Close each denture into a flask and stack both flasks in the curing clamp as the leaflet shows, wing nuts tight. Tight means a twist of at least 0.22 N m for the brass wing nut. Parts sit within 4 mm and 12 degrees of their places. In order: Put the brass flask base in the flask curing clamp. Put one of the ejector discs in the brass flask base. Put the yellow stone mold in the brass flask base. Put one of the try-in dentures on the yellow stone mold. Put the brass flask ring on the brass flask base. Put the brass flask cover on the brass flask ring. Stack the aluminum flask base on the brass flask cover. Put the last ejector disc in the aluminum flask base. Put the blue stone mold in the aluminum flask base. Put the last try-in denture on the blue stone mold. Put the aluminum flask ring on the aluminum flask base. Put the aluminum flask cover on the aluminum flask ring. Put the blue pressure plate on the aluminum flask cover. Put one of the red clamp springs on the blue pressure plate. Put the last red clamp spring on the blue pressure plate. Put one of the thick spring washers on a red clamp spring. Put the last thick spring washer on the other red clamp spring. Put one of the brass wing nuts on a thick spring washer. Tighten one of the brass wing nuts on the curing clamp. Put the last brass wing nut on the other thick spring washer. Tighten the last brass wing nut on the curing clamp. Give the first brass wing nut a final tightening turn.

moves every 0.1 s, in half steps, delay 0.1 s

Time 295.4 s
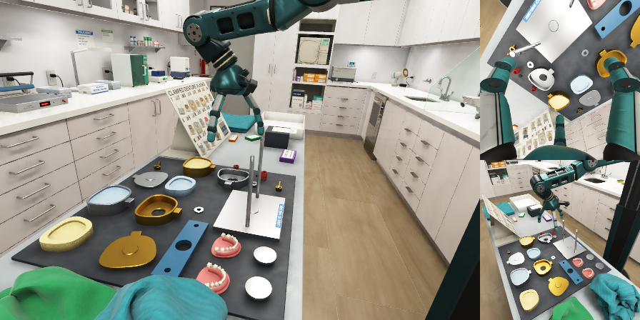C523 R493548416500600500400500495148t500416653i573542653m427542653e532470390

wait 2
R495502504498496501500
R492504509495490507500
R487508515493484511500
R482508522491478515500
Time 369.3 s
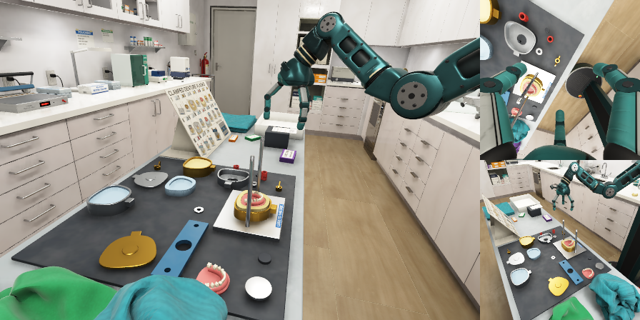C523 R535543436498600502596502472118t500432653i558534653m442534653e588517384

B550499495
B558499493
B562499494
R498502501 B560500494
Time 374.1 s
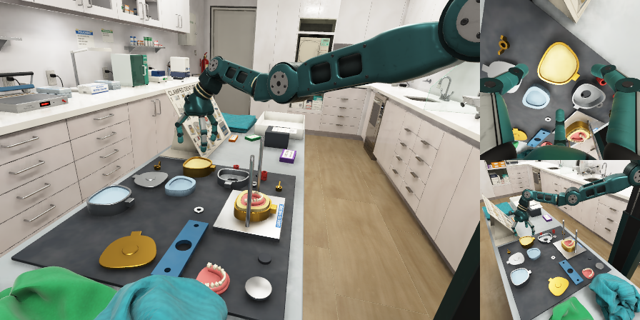C523 R467574460500600500598500482112t500435653i555532652m444532652e528518408

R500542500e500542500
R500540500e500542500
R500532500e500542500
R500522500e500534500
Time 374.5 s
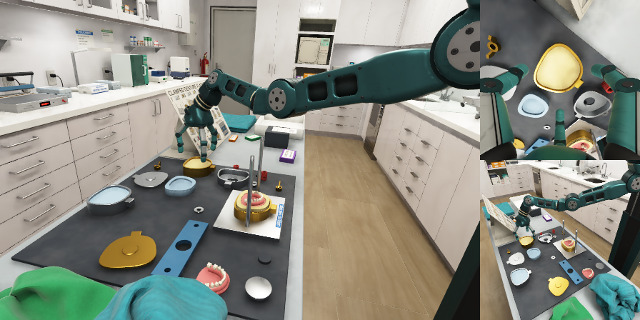C523 R467582460500600500598500482112t500435653i555532652m444532652e528526408

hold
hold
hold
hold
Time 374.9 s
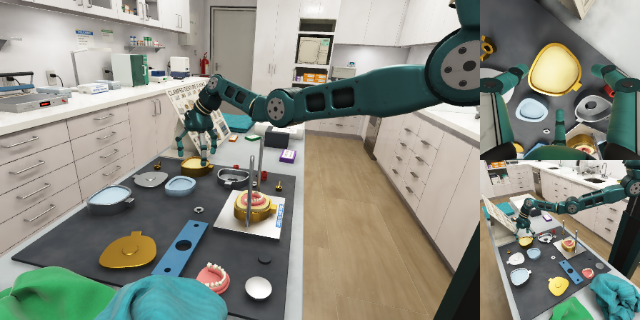C523 R466585460500600500598500483112t500435653i555532652m444532652e528531408

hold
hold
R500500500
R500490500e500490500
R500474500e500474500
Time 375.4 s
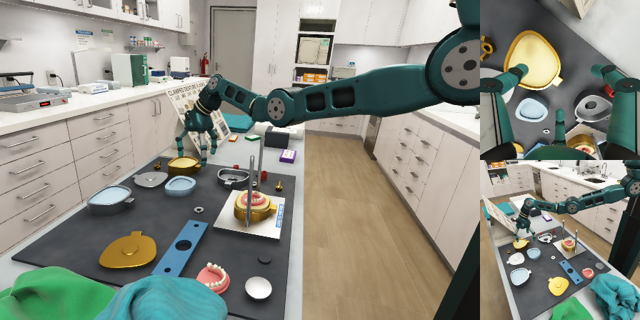C523 R467585460500600500598500483112t500435653i555532652m444532652e528531408

R500460500e500462500
R502460499e500460500
R502470499e500468500
hold
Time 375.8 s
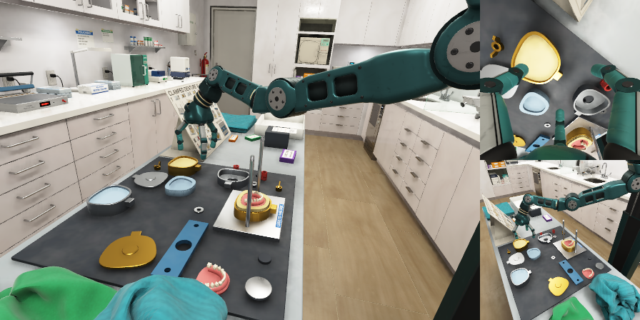C523 R467578460500600500598500482112t500435653i555532652m444532652e528524408

hold
hold
hold
hold
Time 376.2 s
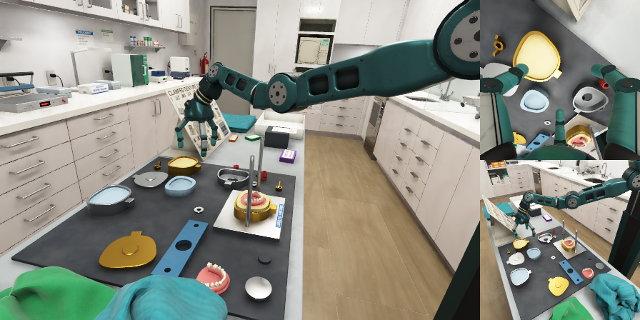C523 R467577460500600500598500483112t500435653i555532652m444532652e528522408

R493508495501502502500t500499500i502501500m498501500
R487520493504504505500t500493500i507504500m494504500
R476532486507506505500t500488500i511507500m489506500
R469536483507508505500t500484500i515508500m486508500
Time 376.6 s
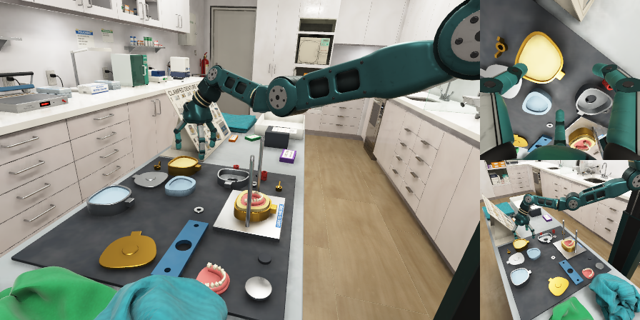C523 R465579460498600502598502481120t500431653i559534653m441534652e528524407

R473532485505508506500t500490500m489506500
R483524491504504505500t500493500
R495512497502502503500
R500502500
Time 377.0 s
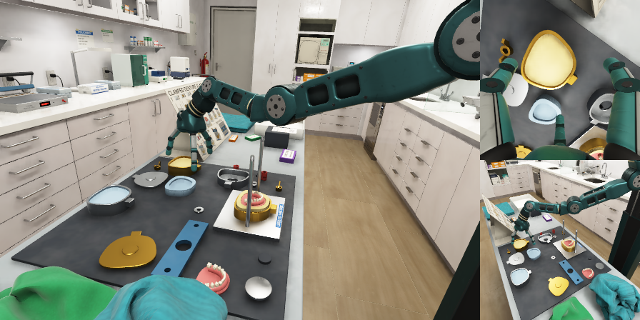C523 R460585457495600505597506477148t500417653i572542652m428542652e527528404

hold
hold
hold
R504496499498502497500t500506500i495497500m505497500
R512494496494502492500t500511500i490494500m510494500
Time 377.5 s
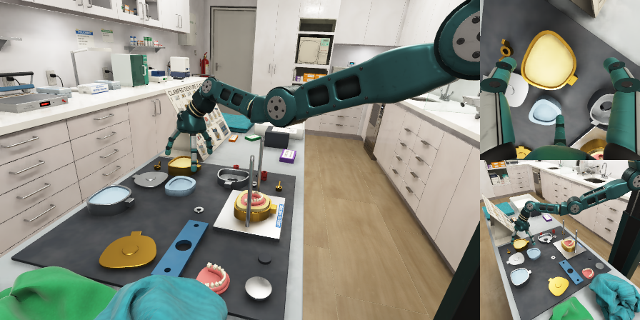C523 R460585457495600505597506476148t500416653i572542652m428542652e527529403

R531488491486502485500t500511500i490494500m510494500
R546486487481504482500t500509500i490494500m510494500
R550484486481504482500t500506500i496498500m504498500
R544488485484504482500t500505500i496498500m504498500
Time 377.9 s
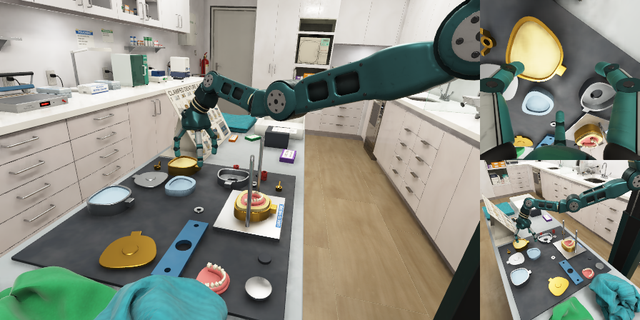C523 R467583455505600495596494474122t500430653i560535653m440535653e527526405

R530490489488504484500t500497500i495497500m505497500
R515492493493504491500t500509501i479488500m521488500
R506496498496502495500t500500499i499500500m501500500
Rt500508500i494497501m506497501
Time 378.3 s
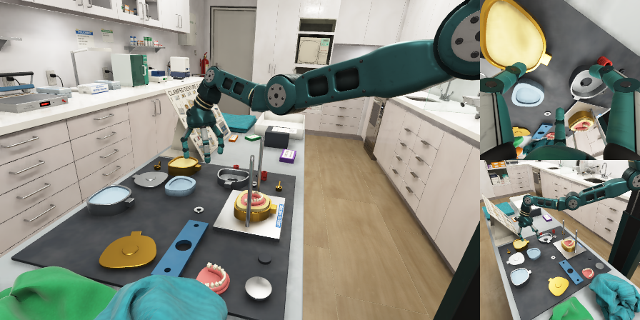C523 R473581453513598487595484472101t500435654i548528653m452528653e527523407

Rt500498499i510506500m490506500
Ri507504499
Rm493504499
Ri503502499
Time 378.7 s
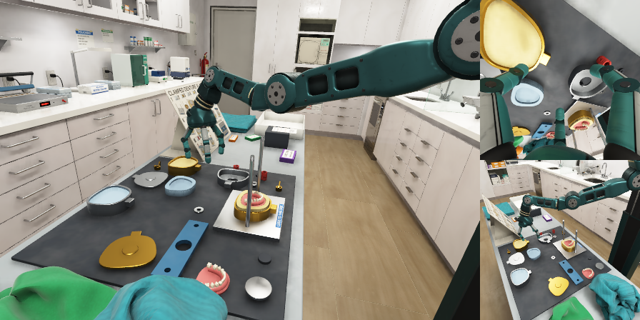C523 R473581453514598487595483472112t500435653i555532653m445532653e527522407

hold
R499508498
R499516498
R499524498
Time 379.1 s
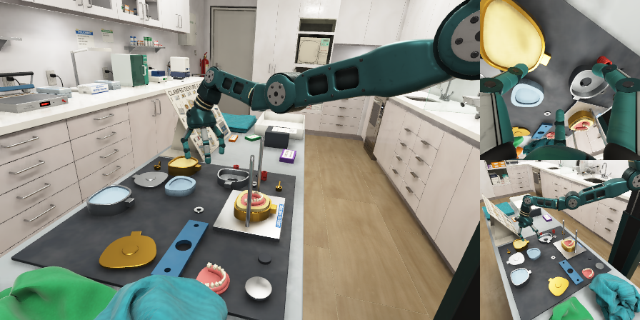C523 R473582453514598487595483472115t500434653i557533652m443533653e527522407

R500524500
R500522500
R500518500
R500512500
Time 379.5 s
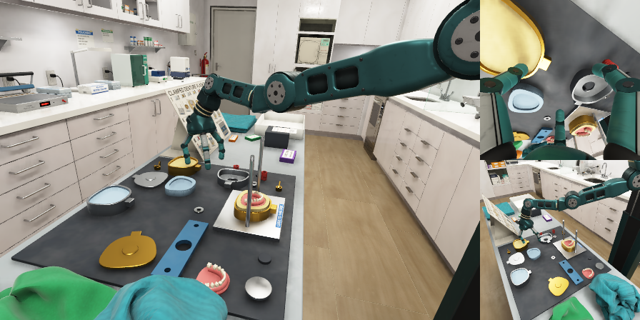C523 R473587452514598487595483472115t500434653i557533652m443533653e527522407

hold
R502500496498500497500
R508496491496500495500
R513496487494500492500
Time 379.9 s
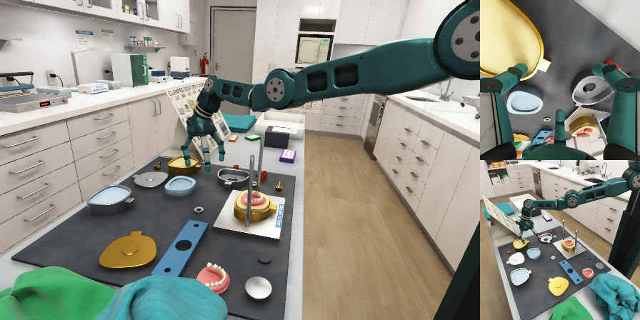C523 R473588452515598486594481472115t500434653i557533652m443533653e526520408

R516496485491500492500
R518494484491500492500
R521496481490500490500
R523500477491500489500t500505500
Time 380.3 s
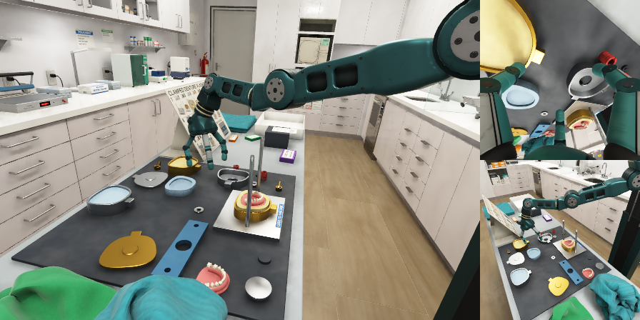C523 R476586450519596481593476473118t500430652i557533652m443533653e526520408

R523500477490500487500t500507501
R523504477490498487500t500510501
R520504480490498487500t500510502
R508484491t500501500
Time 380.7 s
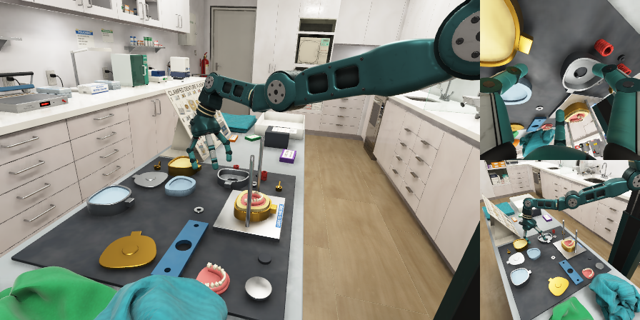C523 R480586446525594476591469474114t500435652i557533652m443533653e527521407

R500470497t500494500i503502500m497502500
R494476502502500503500t500492500i504502500m496502500
R485490507506500508500
R471506512511500511500
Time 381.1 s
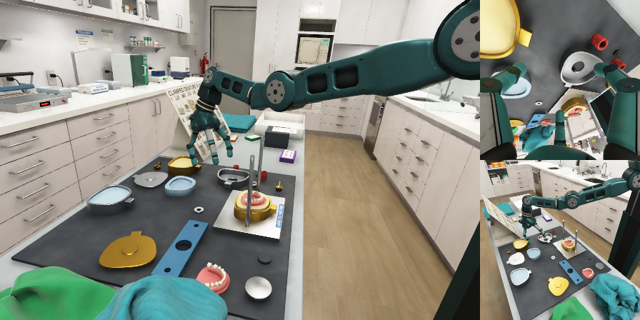C523 R480581446525594476592469475122t500431653i560535653m440535653e526521407

R456514519516500518500
R449516522522500521500
R447514524523500523500
R449508522523500523500
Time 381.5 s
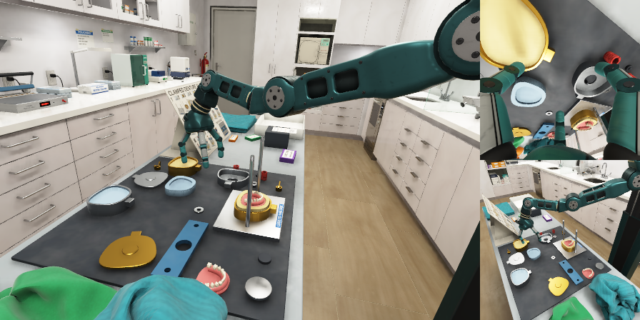C523 R470584450513598488594484472124t500429653i561535653m439535653e526524405

R453506521520500522500
R464504516516500518500
R477502510511500511500
R488500507
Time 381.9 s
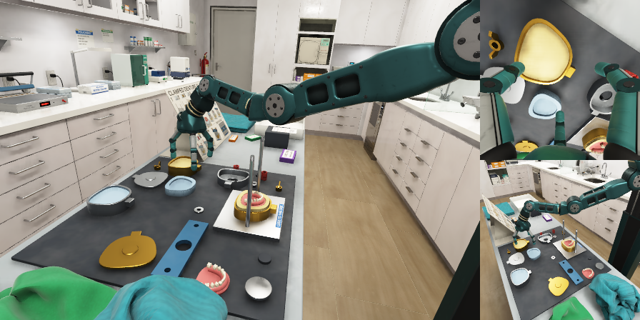C523 R461585454500600501596500471124t500429653i561535653m439535653e526528403

hold
hold
hold
R506498498496500498500t500505500i496498500m504498500
R513494497493498495500t500510500i489494501m511494501
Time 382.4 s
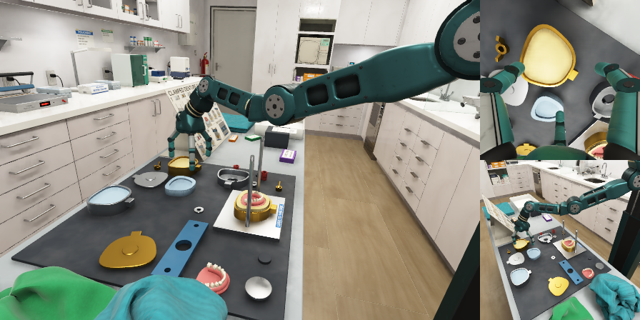C523 R460585455498600502596502471124t500429653i561535653m439535653e526528403

R528490496490498490500t500503500i499499500m501499500
R542488495487496487500t500503500i495497500m505497500
R548488496486496485500t500498499i503502499m497501499
R542490495487498487500t500499500
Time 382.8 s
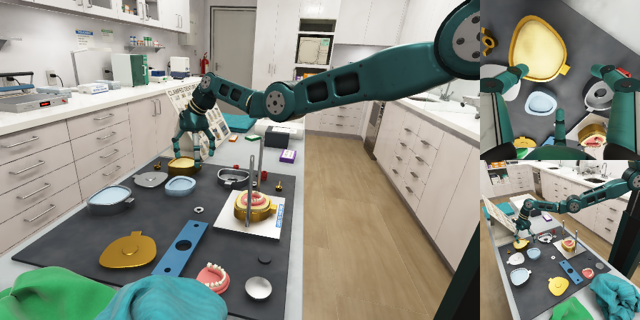C523 R466584454505600496596494472112t500435653i556532653m444532653e527527404

R528492496490500490500
R514494499494500492500t500499500
hold
R502498499499500498500
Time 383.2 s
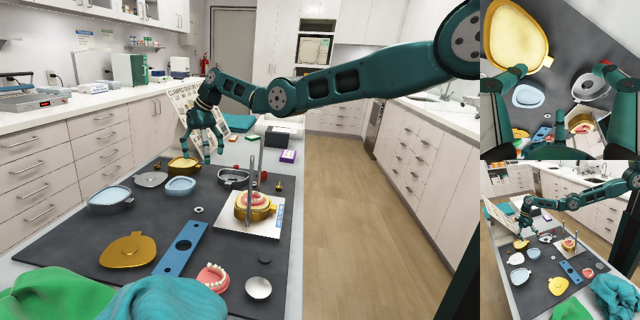C523 R472582453512599489595485474115t500434653i557533652m443533652e527524407

hold
hold
hold
R500508497
R502516496499500498500
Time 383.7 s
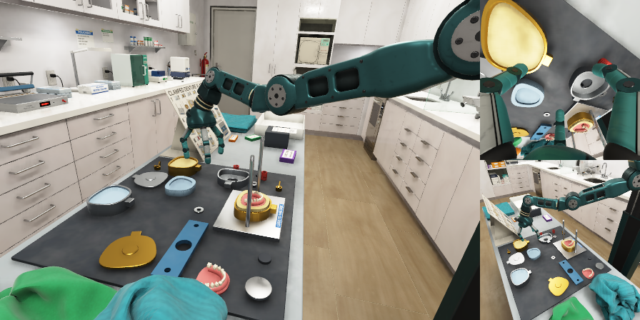C523 R473581453513598488595485474115t500434652i557533652m443533652e527523407

R502524496
R502524499499500498500
R502522499
R500516500
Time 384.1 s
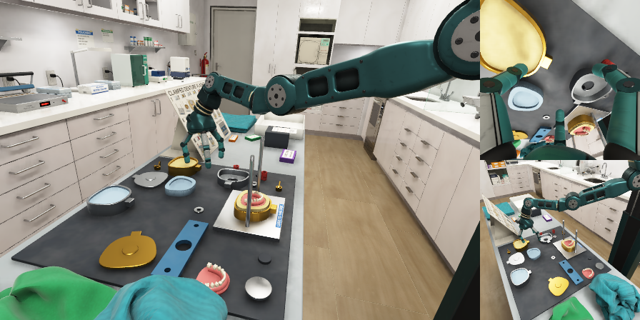C523 R473586452514598487595483474115t500434652i557533652m443533652e527523407

R500512500
hold
R505502496498500497500
R509500493495500494500
